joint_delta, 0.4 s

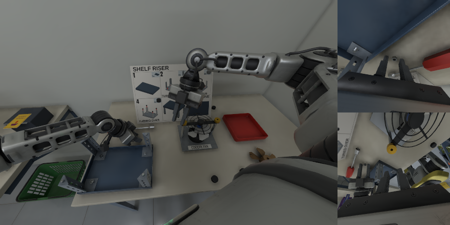R joints 85 63 -87 116 -69 81 108, 346 -190 174, -22 36 -91, -85 -53 0, 24. L joints 74 21 -102 89 78 -48 -7, 449 -26 15, 10 -41 -91, 97 23 0, 30. Torso joints 484. Base. Head -26 46. Camera 113 -35 498, 63 -30 -72, -44 -90 0

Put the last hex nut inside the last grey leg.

R501500500499501501500500 L502499496498502504500470 B500500500 E499499
